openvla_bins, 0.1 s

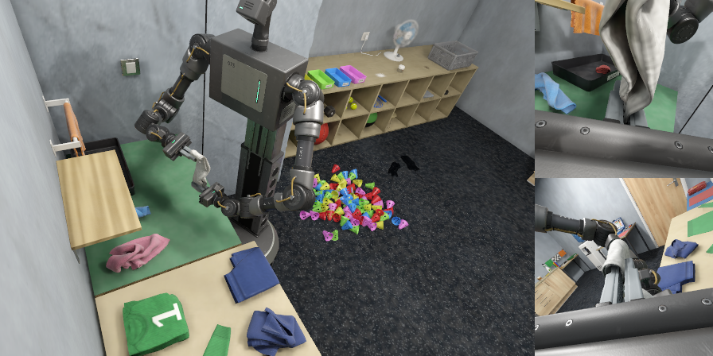R -287 -82 1339, 81 49 -33, -59 72 -37, 5. L -317 24 1483, -81 -49 33, 57 -51 65, 4. Base. Camera 2058, 15 -71 -69

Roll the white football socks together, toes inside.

128 128 128 138 135 123 0 128 126 127 128 128 128 0 128 128 128
